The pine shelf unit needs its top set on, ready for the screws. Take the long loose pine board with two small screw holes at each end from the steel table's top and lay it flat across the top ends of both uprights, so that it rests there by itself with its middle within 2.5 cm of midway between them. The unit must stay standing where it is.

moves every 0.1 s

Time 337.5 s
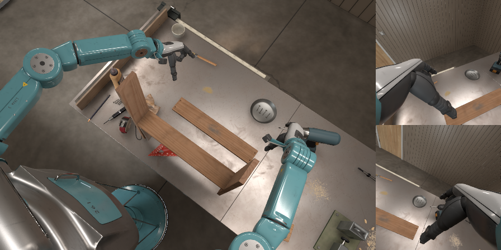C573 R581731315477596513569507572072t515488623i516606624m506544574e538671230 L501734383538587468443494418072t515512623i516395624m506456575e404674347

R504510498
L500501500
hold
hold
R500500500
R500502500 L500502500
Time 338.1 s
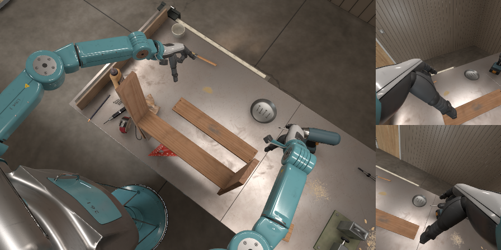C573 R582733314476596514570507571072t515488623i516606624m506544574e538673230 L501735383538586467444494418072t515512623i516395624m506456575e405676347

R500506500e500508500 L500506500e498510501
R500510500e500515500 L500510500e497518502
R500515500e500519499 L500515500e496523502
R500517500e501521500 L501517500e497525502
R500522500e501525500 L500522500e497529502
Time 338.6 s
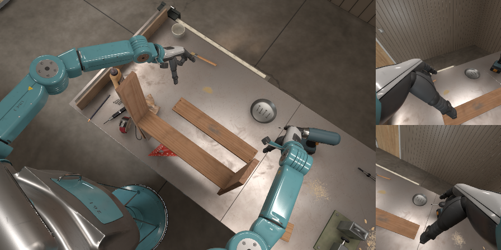C573 R582737315476596514570507571072t515488623i516606624m506544574e538680230 L501740383538586467444494418072t515512623i516395624m506456575e404685347

R500525500e501527500 L500525500e497532502
R500528500e501529500 L500528500e498534501
R500529500e501529500 L500530500e499534500
R500526500e501526500 L500526500e499530501
R500523500e501523500 L500522500e499526502
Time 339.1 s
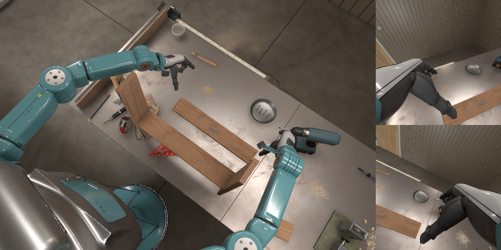C573 R582753315476596514570508571072t515488623i516606624m506544574e538694230 L501755383538586467444494418072t515512623i516395624m506456575e403701348

R500520500500500500500e501521500 L500520500e498524502
R500519500e502521499 L500519500e499523502
R500519500e502521499 L500519501e499523502
R500519500e502521499 L500520500e499523502
R500520500e502520499 L500521499e499523502
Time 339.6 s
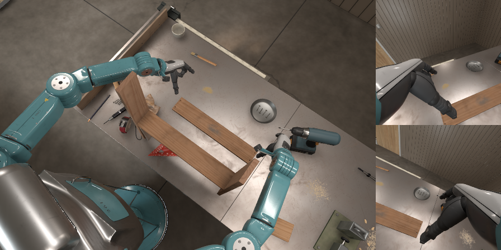C573 R582763315476596514570508571072t515488623i516606624m506544574e539705229 L501766383538586467444494418072t515512623i516395624m506456575e402714349

R500520500e502520499 L500520500e499523502
R500519500e502520499 L500518500e499522503
R500519500e502520499 L501518500e498522503
R500520499e502521499 L500520500e498523503
R500518500e502520499 L500519500e498523503
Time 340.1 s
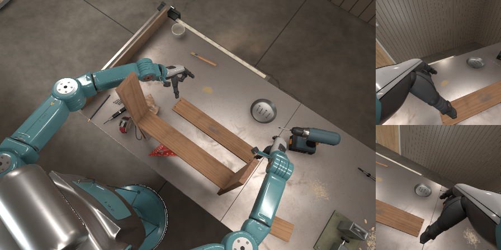C573 R582773314476596513570508571072t515488623i516606624m506544574e540716228 L501776383538586467444494418072t515512623i516395624m506456575e402725350

R500518500e502520499 L500518501e498522503
R500520500e503520499 L500520500e499523503
R500521500e503521499 L500521500e498524503
R500520500e503521499 L500521500e498524503
R500520500e503521499 L500520500e499524503
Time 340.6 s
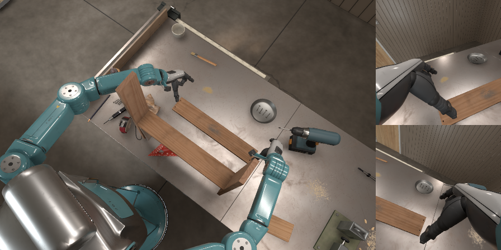C573 R582784315476596513570508571072t515488623i516606624m506544574e542727227 L501786383538586467444494418072t515512623i516395624m506456575e401738351

R500519500e503520499 L500519500e499523503
R500517500e503519499 L500517500e498522504
R500519500e503520499 L500518500e498523504
R500519500e503521499 L500519500e499524504
R500520500e503521499 L500520500e499525504
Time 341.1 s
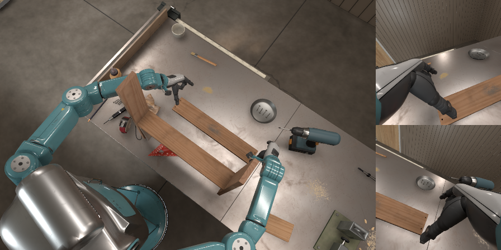C573 R582793315476596513570508571072t515488623i516606624m506544574e543737226 L501796383538586467444494418072t515512623i516395624m506456575e400750353

R500520500e504521499 L500520500e499525504
R500519500e504521499 L500520500e499525504
R500519500e504521499 L500520500e499526504
R500519500e504522498 L500519500e499526504
R500520500e504523498 L500519500e499527504
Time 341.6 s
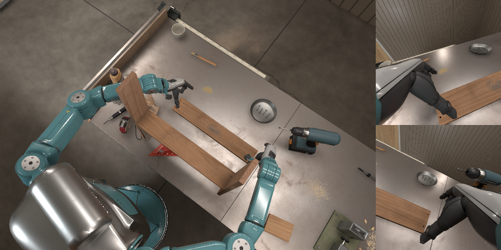C573 R582804315476596514570508571072t515488623i516606624m506544574e545748225 L501806383538586467444494418072t515512623i516395624m506456575e399763355

R500520500e504523498 L500520500e499528504
R500519499e504523498 L500520499e499529504
R500516500e504522497 L500516500e499528504
R500512500e504519498 L500512500e499525504
R499508500e503514499 L500508500e500519501
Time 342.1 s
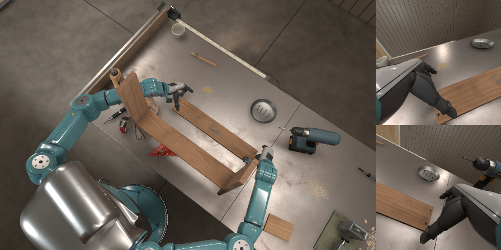C573 R582812315476596513570508571072t515488623i516606624m506544574e547760224 L501815383538586467444494418072t515512623i516395624m506456575e398777357

Re501508499 Le501512499
hold
L500501499
hold
R500501500
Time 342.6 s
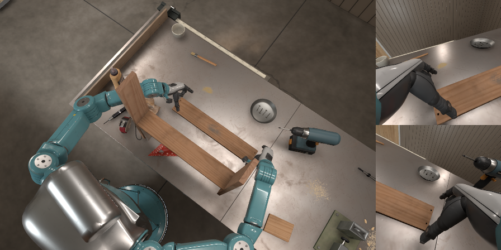C573 R581813314476596514570508571072t515488623i516606624m506544574e548762223 L501816383538586467444494418072t515512623i516395624m506456575e399780357

hold
R500501501500499500500 L498501499
R498502504503496500500 L492504497502501498500
R495505507506494500500 L486508496504503497500
R493515508508492500500 L486514496504503497500
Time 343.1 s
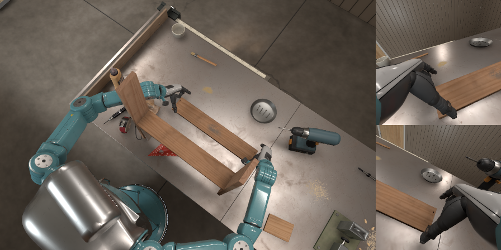C573 R580814316475595517566504575072t515488623i516606624m506544574e547763223 L497818382540587470442499419072t515512623i516395624m506456575e394782357

R493523508508492500500 L489519497503502498500
R495527506505494500500 L494521498
R498524503 L497518499501501499500
R499519501501499500500 L499515499
R500514500 L500512500
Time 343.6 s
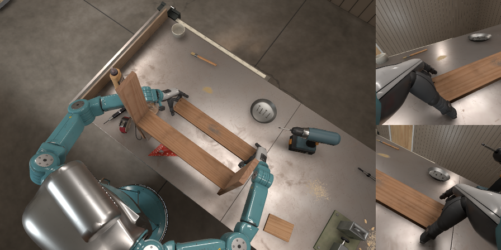C573 R578826319473594521560499580072t515488623i516606624m506544574e546769224 L495827381541587471440502420072t515512623i516395624m506456575e390787356

R500510500 L501509500
R500506500 L501505500
R500503499
hold
hold
Rt500503501i500497501 Lt499496501i499503501
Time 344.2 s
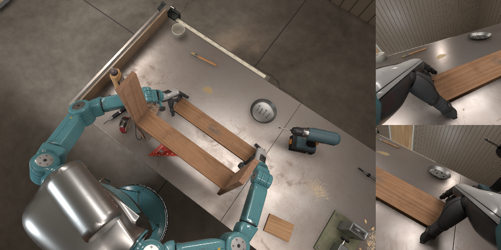C573 R578828318473594522560499580072t515488623i516606624m506544574e546771225 L495828381541586471440501420072t516513623i516395624m506456575e390788355

Rt500508501i500492501 Lt499491502i499508502
Rt500511501i500489501 Lt500488501i500511501
Rt500512500i500488500 Lt499485501i500512500
Rt499512500i499494500 Lt499485501i500511500
Rt499506500i499494500 Lt498486502i500510501m500500499
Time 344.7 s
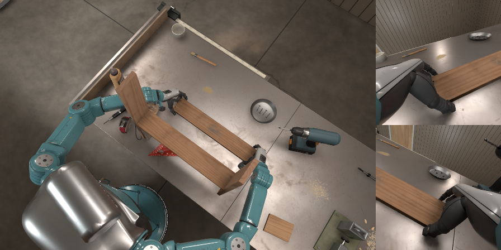C573 R578828318473594521560499580054t516499624i516592625m506544574e546771225 L495828381541586471440501420057t518504624i515407625m506456575e390788355

Rt499510501i500489501 Lt498472500i501524500m500500497
Rt501526500i502473499m500500497 Lt500457496i503539495
Rt502541495i503460494 Lt500455494i503541493m501500497
Rt502545493i503458492m500500497 Lt500454493i503542492m501500497
Rt502546493i504458492m500500497 Lm500500497
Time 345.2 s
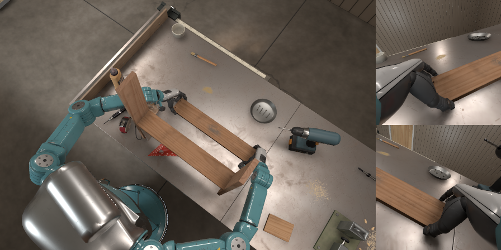C573 R578828318473594521560499580050t516501624i515589625m506544571e546771225 L495828381541586471440501420050t518499625i515411626m507456571e390788355

R501499501t502545493m500500497 L499502501m500500497
R502495500t502543494i504460493m500500497 L501498501m500500497
R504490498500501500500t501541494m500500497 L506494501500500500500
R508484495499502500500i502461493m500500497 L512488501499501500500i505542492m500500497
R512480492499503500500 L517483500498502500500
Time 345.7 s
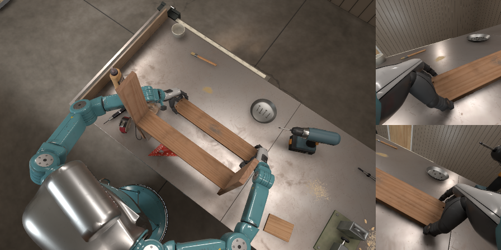C573 R579825318473594521561500579050t516501624i516589625m506544567e546769224 L497826381541586470439501420050t516499625i514411626m507456567e393787355

R513478491498503500500t502540495i503462494m501500497 L519481500498503500500t502455493m500500497
R511478492t502539495 L516480499499503501500
R508479495499501500500i503463494m500501498 L511481500
R503487497m500501498 L505488500500501500500m500499499
hold
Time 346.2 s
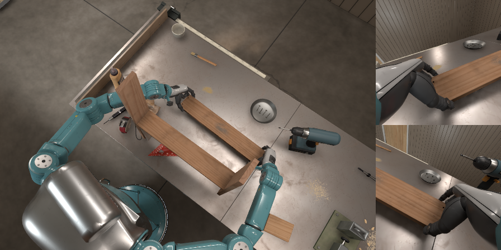C573 R585814314474595520564501577051t516501624i516589625m506545563e547764223 L505817380539586467437499423050t517498625i516411626m507456563e401781355

L500499500
R500500500500500500500
hold
R500499500
R501493500 L500492500
R501483500500500501500 L502481501499501501500
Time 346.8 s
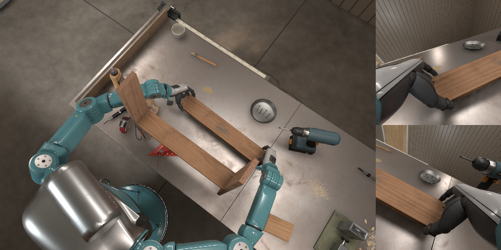C573 R585813314474595520564501577051t516501624i516589625m507545562e547764222 L505815381539586466436499423050t517498625i516411626m506455563e401781356

R502471499500501502500 L503468502
R502461499499501502500 L504458502500502502500e509474506
R502455500499501502500 L503450502500502502500e510469506
R501453501500500502500 L502446503500501503500
R499452502500500502500 L500446504
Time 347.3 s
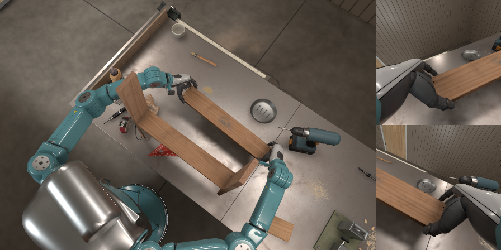C573 R585792314471594520565504576051t516501624i516589625m507545562e548756224 L506791382535587465435496424050t517498625i516411626m506455563e405768358

R498451504500500502500 L498447504
R497451506 L495448506500500501500
R495452508501499501500 L493449507t502455493
R495453509 L491449507501500501500
R494453510501498500500 L490450507501499500500
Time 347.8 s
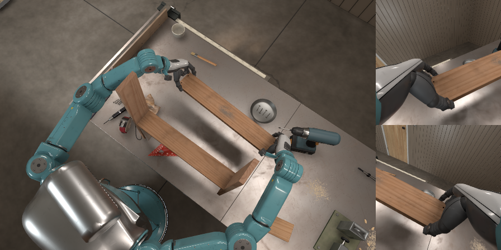C573 R583767318469593520564505577051t516501624i516589625m507545562e547746231 L503764385534588466436495423050t518498625i516411626m506455563e409753359

R493452509 L489450506501499500500
R491452508501499499500 L488451505501499500500e498469497
R490453506502499499500 L487451504502499499500e497470497
R489453505502499499500 L485452503502499499500e496472496
R489453503502499498500 L485452501502499499500e498470495
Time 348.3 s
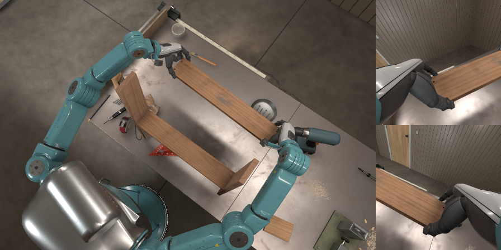C573 R578742322470593522563502578051t516501624i516589625m507545562e543733239 L497739387536588469438498422050t518498625i516411626m506455563e408738357

R488453501502499498500 L485452499502499498500
R488453497503499498500 L485452496503499498500
R488452492504499498500 L485451492504500498500
R487454488504499498500 L484450487504499498500
R486455487505499498500 L482448484505499498500
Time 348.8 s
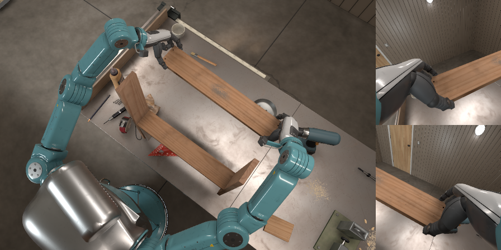C573 R572718319472592527561495579051t516501624i516589625m507545562e537721242 L489714383540588475439505421050t518499625i516411626m506455563e407723353

R485455488505499497500 L481450485505499498500
R485455487504499497500 L482455487504500497500
R483456487503500496500 L483461490503500496500
R481457488501501496500 L483465493501501496500
R480458486501502496500 L481466491501501497500
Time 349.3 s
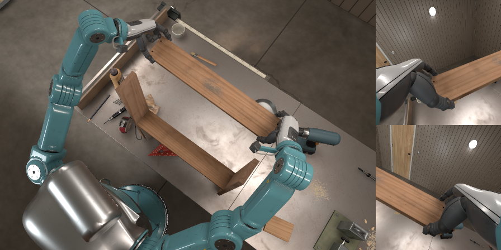C573 R563695313478592532561487578051t517501624i516589625m507545562e531709240 L481692377545587480439513422050t518498625i516411626m506455563e403712348

R478460482 L478465486501501497500
R477465476501500499500 L475466478e486480492
R477470471500499500500 L473469471500499500500
R477478465498499501500 L473477464498499502500
R478485461496499503500 L474486460496499503500
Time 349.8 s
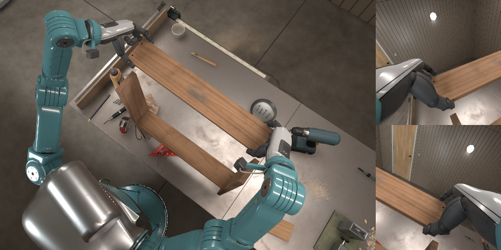C573 R552680301479592533560486578051t517501624i516589625m507545562e525699234 L469678364546587480440514422050t518498625i516411626m506455563e397703344

R481493462495499503500 L477495461495499503500
R484500466494499503500 L480503466494499503500e484499505
R487506472494499503500 L484510473494500504500t502455493e482500506
R490509478494500504500t499538495 L488513479494500504500e483500505
R494509485495500503500 L492511487495500503500e489501504
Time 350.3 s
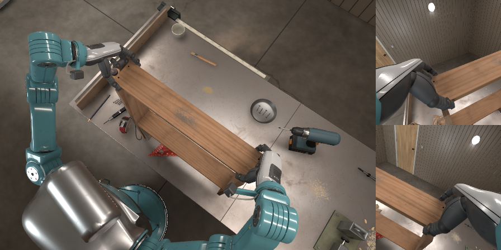C573 R544680284474594524560496580051t517501624i516589625m507545562e528700225 L460680347542587473440504420050t519499625i516411626m506455563e389702346

hold
hold
hold
R501505499 L499505501
R501509499 L500509501e494504505
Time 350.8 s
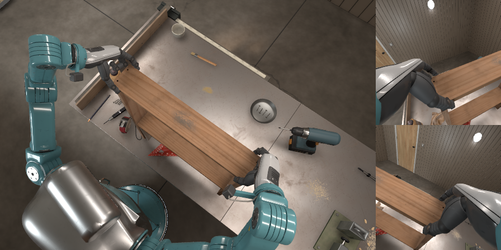C573 R543682282473594522560499580051t517501624i516589625m507545562e529701224 L459682345541587471440502420050t519499625i517411626m506455563e388703347

R502511500 L500511501e491505506
R502512500 L500512501e491505506
R501511500e507508491 L499512501
R502510500499499501500e504506491 L500510501499500501500
R501508499e503503492 L500507501
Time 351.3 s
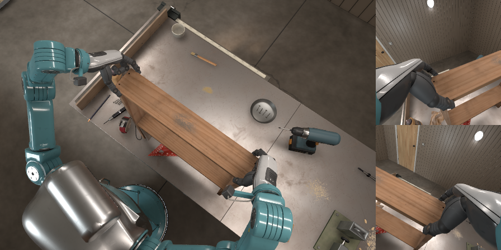C573 R543687282473594521560499580051t516501624i516589625m507545562e532705220 L459687345540587471440501420050t519499625i517411626m506455563e384705349

R501506499e502503494 L500505501
hold
hold
R502502500t499537496i502464495 L500502501
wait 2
Rt499519500i501482500 L500502501499499500500t501477499i500522499
